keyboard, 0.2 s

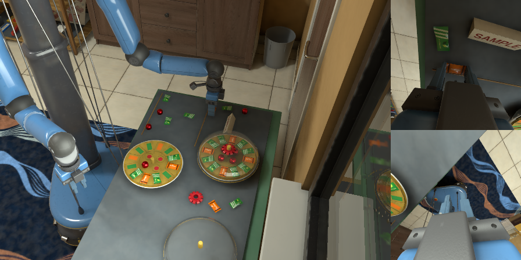R -393 1090 723, 0 100 0, -75 0 -66, 23. L 82 1179 1188, 0 100 0, -22 0 -97, 46. Base. Camera 1211, 0 74 67, 100 0 0

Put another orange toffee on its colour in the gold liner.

L> a22 r17 s24 x2
